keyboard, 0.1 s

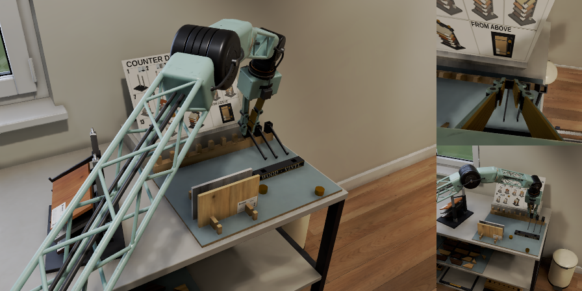R 124 714 1289, -12 97 20, 86 0 50, 22. Base. Camera 809, 1 53 85, 100 -2 0

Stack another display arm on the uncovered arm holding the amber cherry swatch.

> r12 s1 x13
